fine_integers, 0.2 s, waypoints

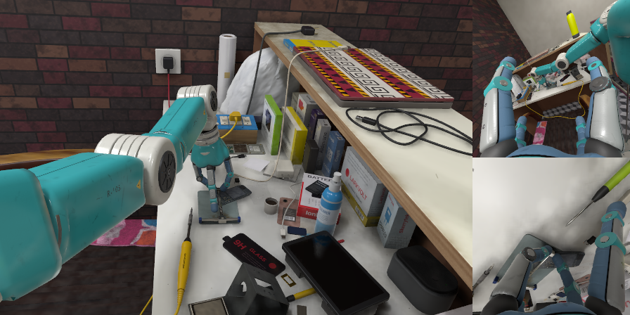R 586 -536 20, -4 -23 -97, -15 -96 23, 5, tips 0 -7 124, 94 0 111, 0 11 124, -92 0 112. L 339 61 346, 8 -99 -7, -95 -10 31, 126, tips 0 73 123, 73 0 123, 0 -73 123, -73 0 123. Camera -131 -443 528, 85 -16 -51, -14 -99 7
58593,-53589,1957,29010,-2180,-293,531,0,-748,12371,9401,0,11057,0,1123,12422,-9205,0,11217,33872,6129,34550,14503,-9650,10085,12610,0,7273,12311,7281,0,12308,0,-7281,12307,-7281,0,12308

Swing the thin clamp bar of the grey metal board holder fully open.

58569,-53691,1701,29007,-2188,-296,0,0,1152,10871,9301,0,11157,0,-1877,10022,-9304,0,11117,33905,6092,34539,14504,-9655,10088,12610,0,7274,12311,7282,0,12307,0,-7281,12307,-7282,0,12307
